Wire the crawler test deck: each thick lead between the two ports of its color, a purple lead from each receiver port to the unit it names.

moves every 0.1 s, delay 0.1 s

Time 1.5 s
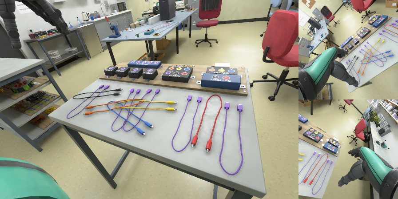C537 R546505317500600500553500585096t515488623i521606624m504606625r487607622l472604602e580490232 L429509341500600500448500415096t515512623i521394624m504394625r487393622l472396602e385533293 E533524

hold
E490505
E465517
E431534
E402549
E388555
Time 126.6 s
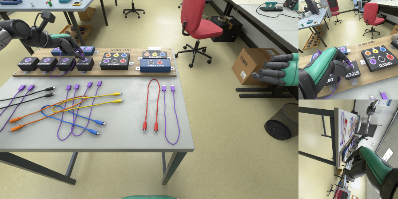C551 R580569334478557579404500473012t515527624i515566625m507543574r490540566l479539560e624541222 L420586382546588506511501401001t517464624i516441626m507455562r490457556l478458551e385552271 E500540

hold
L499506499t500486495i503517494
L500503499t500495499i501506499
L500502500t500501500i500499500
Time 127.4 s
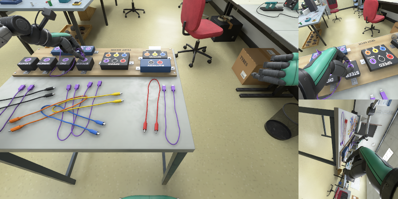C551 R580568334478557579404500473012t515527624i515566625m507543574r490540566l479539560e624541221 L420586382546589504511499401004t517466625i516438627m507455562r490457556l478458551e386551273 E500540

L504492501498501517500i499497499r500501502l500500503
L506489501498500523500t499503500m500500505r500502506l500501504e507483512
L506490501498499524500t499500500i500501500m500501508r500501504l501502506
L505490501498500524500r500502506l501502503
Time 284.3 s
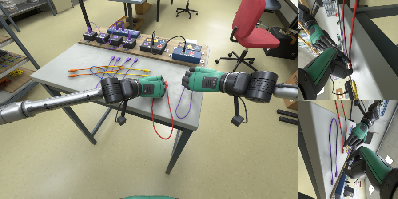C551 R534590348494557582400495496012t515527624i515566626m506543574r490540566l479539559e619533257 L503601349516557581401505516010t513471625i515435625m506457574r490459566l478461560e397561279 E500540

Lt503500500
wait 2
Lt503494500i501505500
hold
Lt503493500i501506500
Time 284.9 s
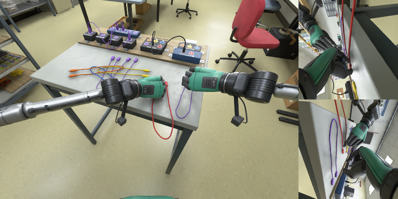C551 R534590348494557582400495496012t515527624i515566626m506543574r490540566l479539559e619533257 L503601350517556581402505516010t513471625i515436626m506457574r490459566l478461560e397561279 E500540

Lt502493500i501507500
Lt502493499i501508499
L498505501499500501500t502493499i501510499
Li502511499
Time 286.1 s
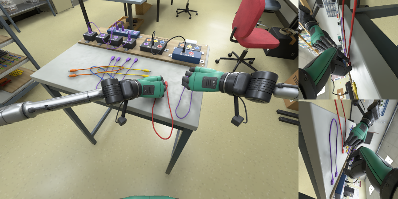C551 R533589348494557582400495496012t515527624i515566626m506543574r490540566l479539559e619533257 L503601349517556581402506517000t514460624i516440627m506456569r490460561l479461556e397561279 E500540

hold
Lm500500497r500499497l500500498
hold
L498501500m500500497l500499498
L498493500r499499498
R497500501 L495485501
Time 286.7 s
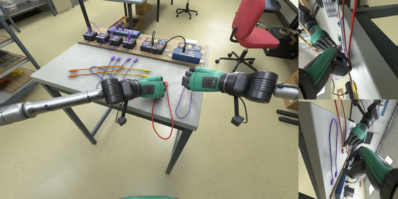C551 R533589348494557582400495496012t515527624i515566626m506543574r490540566l479539559e619533257 L503601349517556581402506517000t514461624i516440627m507456565r491459558l479460553e397561279 E500540

R491499502 L490478502t502487496i502519493m500499499r499499499l500499499
R483499503 L480481503t501492497i501513495m500499499r500499499
R475499504 L470489504t501493498i501511496l500499499
R469501506500501500500 L466497506r500499500
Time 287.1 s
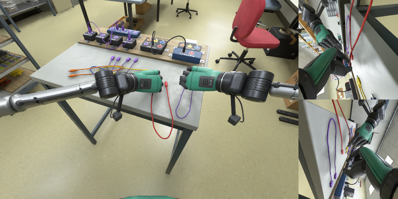C551 R530589349494557582400495496012t515527624i515566626m506543574r490540566l479539559e618534259 L499594350516557581401505516000t514462624i516441626m507455563r490458556l478459551e393555279 E500540

R464503507 L468499506t502490497
R466507507 L475500505
R474513505 L482500503
R484516503500501500500 L490500502
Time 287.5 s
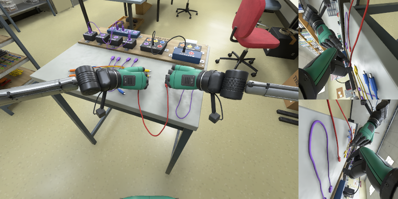C551 R517591351494557582400495497012t515527624i515566626m506543574r490540566l479539559e612540269 L486593352516556581401505516000t514464625i516442626m507455563r490457556l478458551e386548274 E500540

R493515501 L496499501
R498510499
R501505499
hold
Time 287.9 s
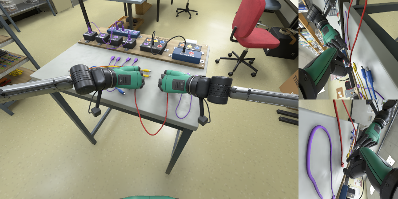C551 R512596351495557582400495498012t515527624i515566626m506543574r490540566l479539559e609546272 L484593353516557581401505516000t514464625i516442626m507455563r490457556l478458551e385547273 E500540

R500500500
hold
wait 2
R500502502501498500500t500502500i500497499
R500504505501497500500t501507499i501492498m500500499r500500499l500500499
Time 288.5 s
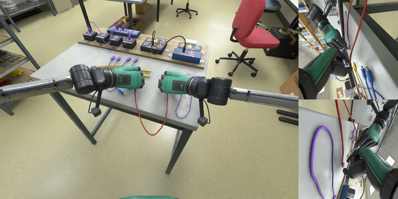C551 R513597351495557582400495497012t515527624i515566626m506543574r490540566l479539559e609546272 L484593353516557581401505516000t514464625i516442626m507455563r490457556l478458551e385547273 E500540

R500508505t500502500i500498500m500501500r500500501l501500500
R499509502t501505499i501495499m500500499r500500499l500500499
R499509500t499497501i499504501m500500501r500500501l500500501 Li501509498m500500501l501500501
R500506500
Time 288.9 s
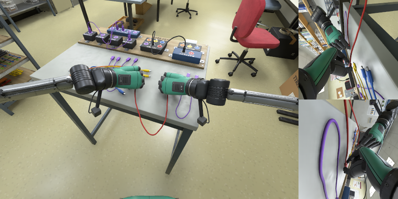C551 R512600353493556582400495495005t515532624i516560624m506544574r490540565l479539559e609547272 L484593353516557581401505516000t514464625i516442626m507455563r490457556l478458551e385547273 E500540

R501505500
R501504500t503496501
hold
Ri500503501
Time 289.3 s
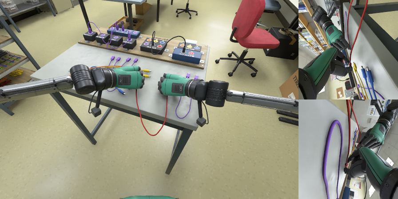C551 R512601353493556583400495495007t513531624i515563625m506544575r490540566l478539560e608548273 L484593353516557581401505516000t515463624i515441627m507455564r490457556l478458552e385547273 E500540

Rt504496501 L500500500
Rt503504501i501497501
Ri500496500
Rt503506500i501494500
Rt502508499i501492499
Rt502508499 Lt500491497i502510496
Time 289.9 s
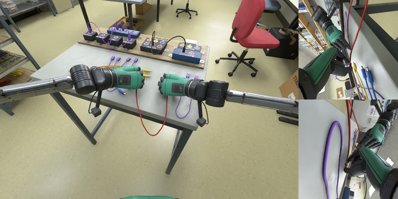C551 R512600353492555583400495495005t513532625i515562626m506544575r490540566l478539560e608548272 L484593353516557581401505516000t515463624i515441627m507455564r490457556l478458552e385547273 E500540

Ri501491499
R502504501t502503499i501493498
Rt502509497i502487496m500500498r500500498l501501498
Rt503515494i503481492m500500497r500500497
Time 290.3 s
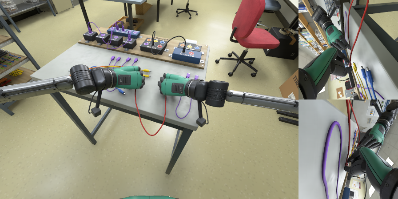C551 R512600353492555583400494494000t513537625i515560627m506544575r490540566l478539560e608548272 L484593353516557581401505516000t514463624i516441626m507455564r490457556l478458552e385547273 E500540

Rt503517494i504479492m500500497l501500497
Ri504478492m500500497r500500497l501500497
Rm500500497r500500497
Rm500500497r500500497l500500498
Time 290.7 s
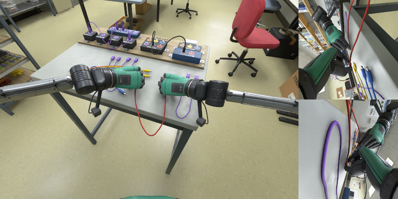C551 R512600353492555583400494494000t514538624i516559627m506544571r490540563l479539557e608548272 L484593353516557581401505516000t514463624i516441626m507455564r490457556l478458552e385547273 E500540

Rm500500497r500500497l500500498
hold
Rm500500497r500501497l500501498
hold
Rm500500497r500501498l500501498
hold
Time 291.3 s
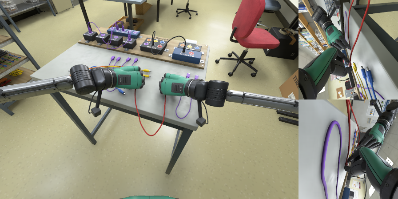C551 R512600353492555583400494494000t514538624i516559627m506544566r490541558l479540553e608548272 L484593353516557581401505516000t514463624i516441626m507455564r490457556l478458552e385547273 E500540

Rm500501498r499501498
Re500504498
Rm500501498r499501499l500501499e501511495
Re501516493
Re500518493
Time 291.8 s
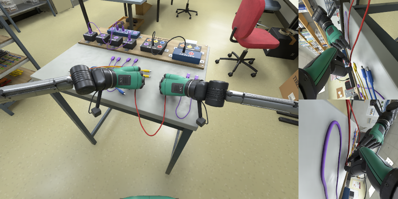C551 R512600353492555583400494494000t514538624i516559627m506545563r490542556l478541551e608550272 L484593353516556581401505516000t514463624i516441626m507455564r490457556l478458552e385547273 E500540

Re499518492
R503505501e499515493
Re499509496
hold
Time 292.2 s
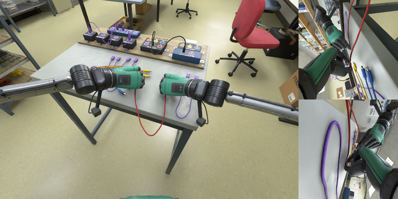C551 R512600353492556583400494494000t514538624i516559627m506545562r490542556l478542551e608557269 L484593353516556581401505516000t514463624i516441626m507455564r490457556l478458552e385547273 E500540

hold
R501494500497501499500 L500494500498501500500
R500482499494501499500 L500487498496501501500
R499468498488500499500 L500477497491500502500t501489497e500466506
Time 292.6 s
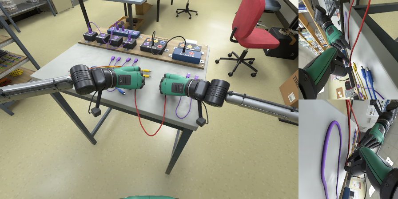C551 R512600353492557582400494495000t514538624i516558627m506545562r490542556l478542551e608557269 L484593352517557580402505516000t514463624i516441626m507455564r490457556l478458552e385546273 E500540

R499459496481500499500t503515495i502481493r500501500 L499472495484500503500t501490497i501509497e504461508
R499449496475501499500t503514495i502483493 L499464496479500504500t501489497i501510497e507462509
R498443495471501500500t503516494i502481492 L500461495475500505500t501487496i502513496m500500499
R498439494467502501500t503518493i503480492 L500458494472499504500t501485495i502515495l500500499
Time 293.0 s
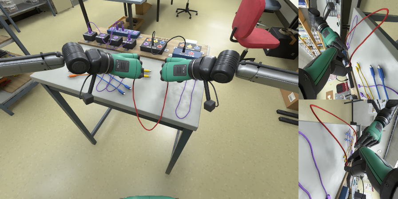C551 R512585352494574567400495497000t514537624i516558626m506545562r490543556l478542551e608543274 L483583351514571569401505515000t514463624i516441626m507455564r490457556l478458552e386532276 E500540

R498436495466504503500i503482493 L500455495471498503500t502484494i503517494
R499437496467507505500 L500454495471497502500t502483493i503519493e520478515
R500443499470511506500 L500455496471495501500t502482493
R502455504474516508500 L499457499473491500500t502485494i503517494
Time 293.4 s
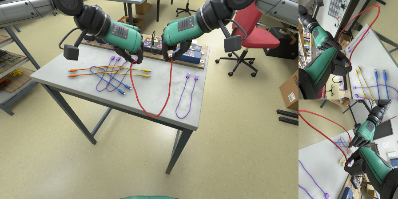C551 R511565348495594535400494503000t514536624i516557626m506545562r490543556l478542551e601532282 L483568349510590542401505512000t514462624i516441626m507455563r490457556l478458551e392524281 E500540

R503469510477521509500t503513496i502487495 L498459503474489499500t502487496i503515495
R504482516480526510500t502509498i501491497e495491503 L497467512476486498500t501488496i502514496r500500499
R504489521484529511500t502510497m500500501e500493499 L496475522477483497500t501491497i501510497
R506494523489531511500 L494486530480480496500t501490497i501511497
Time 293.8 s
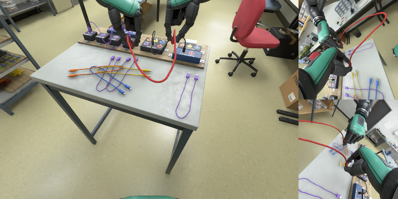C551 R512548350487599499407488535000t514536625i516557626m506545562r490543556l478542551e597527286 L482550348509600503401509495000t514462624i516441626m507455563r490457556l478458551e401518286 E500540

R506497523491532510500i502490497 L493492533482478495500t502491497i502510497
R506498522492532509500 L492497535484477494500t502490497i502511497r500500501l500500501e518500509
R505499522493532509500t502511497 L492498534486476494500t502488496i502513496
R505500522493533509500t503512496i502488496 L492500535488475495500t501490497i501511496
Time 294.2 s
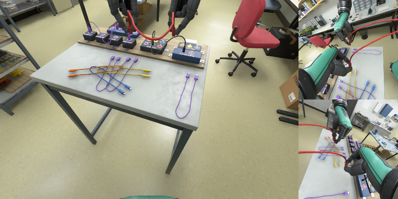C551 R513546359472596494433485572000t514536625i516558626m506545563r490543556l478542551e598526284 L480546360518596481407510464000t514462624i516441627m507455563r490457556l478458551e409517291 E500540

R505502521493533510500t502511497i501489497 L493502534488474495500t501488496i502513496r500500499
R505502521492533510500e500491498 L493504534488474495500t501486495i502514495l501500499
R505504521492532510500t502509497i501490496e497491501 L493506532488475495500t502484494i503516494
R504507520492532510500t502511497i502489496e494493504 L493510528489478495500t502483494i503518494
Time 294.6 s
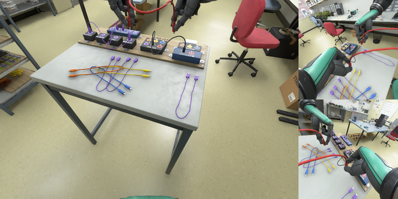C551 R515547368458591500473488595000t514536625i516558627m506545563r490543556l478542551e599523283 L477546374534590473427507433000t514462624i516441626m507455563r490457556l478458551e416518294 E500540

R504511518493532509500t502513496i502488496e493496505 L494513522490481496500t503481493i504519493
R503511513494527508500t502511497i501490497e494497504 L497512515493486497500t502487495i502514495
R502512507495520506500e494497504 L498510507496491498500t501491498i500510497
R501508503497511503500t502510497i501490497e497499502 L499506502499495499500t502491498
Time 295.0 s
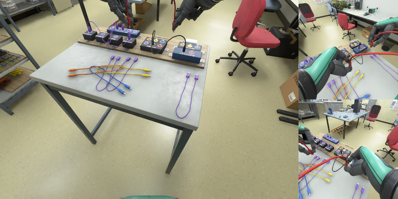C551 R516550376450586511515497599000t514536625i516558626m506545563r490543556l478542551e597521284 L475550383547584471447500415000t514462624i518441627m507455563r490457556l478458551e420521296 E500540

R500503501499505501500 Lr500500501l500500501
Lt503490497
hold
hold
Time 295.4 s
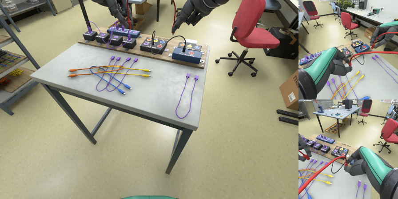C551 R517552377448585514526500597000t514536625i516558626m506545563r490543556l478542551e596521285 L475552384549583473451500413000t514463625i515441627m507455563r490457556l478458551e419521296 E500540

hold
hold
R499500499
hold
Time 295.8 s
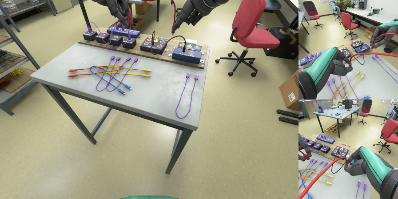C551 R516552377448585514525500597000t514536625i516558626m506545563r490543556l478542551e596521285 L475552384549583473451500413000t515462625i515441627m507455563r490457557l478458551e419521296 E500540

hold
R500500499
Lt501491497m500500501
hold
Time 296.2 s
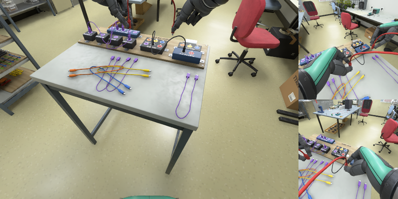C551 R516552377448585514525500597000t514536625i516558626m506545563r490543556l478542551e596521285 L475552384549583473451500413000t515462625i515441627m507455563r490457557l478458551e419521296 E500540

B501501498
B505505492
B512511483
B520518473
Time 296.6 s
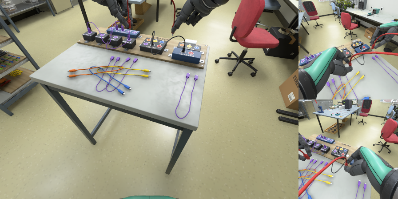C551 R516552377448584514525500597000t514536625i516558626m506545563r490543556l478542551e595521285 L475552384548583473451500413000t514463625i515441627m507455564r490457557l478458551e418522296 E500540

B526523464
B530527457
B534530452
B536532450
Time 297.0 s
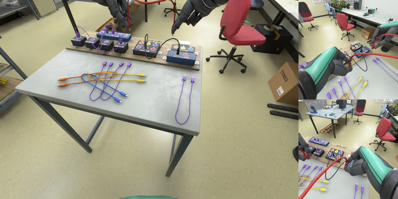C551 R516552377448585514525500597000t514536625i516558626m506545563r490543556l478542551e596521285 L475552384549583473451500413000t514463625i515441627m507455564r490457557l478458551e419521296 E500540

B537532449
B535531450
B533529453
B529526459
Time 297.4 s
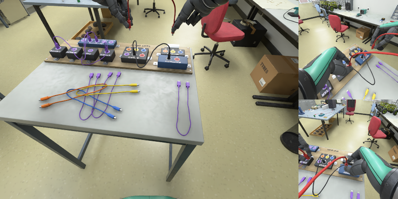C551 R516552377448585514525500597000t514536625i516558626m506545563r490543556l478542551e596521285 L475552384549583473451500413000t514463625i515441627m507455564r490457557l478458551e419521296 E500540

B524521466
B517515475
B510509485
hold
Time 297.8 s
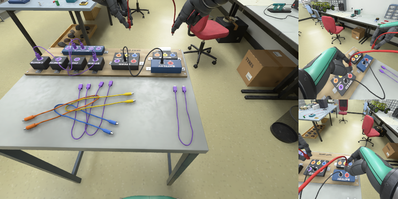C551 R516552377448585514525500597000t514536625i516558626m506545563r490543556l478542551e596521284 L475552384549583472451500413000t514463625i515441627m507455564r490457557l478458551e419521295 E500540

hold
hold
Lt500490497
hold
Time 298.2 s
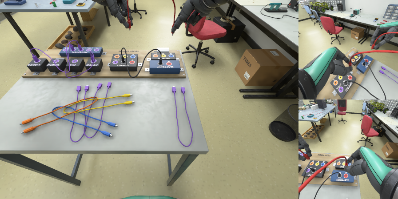C551 R516552377448584514525500597000t514536625i516558626m506545563r490543556l478542551e596521285 L475552384548583473451500413000t514463625i515441627m507455564r490457557l478458551e419521296 E500540

hold
hold
hold
hold
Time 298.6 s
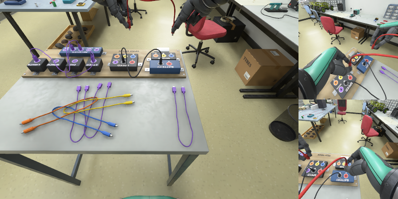C551 R516552377448585514525500597000t514536625i516558626m506545563r490543556l478542551e596521285 L475552384549583473451500413000t513463625i515441627m507455564r490457557l478458551e419521295 E500540

R500506500 L500507500
R500514500 L500515500
R500525500 L499527499
R500531500 L499534499
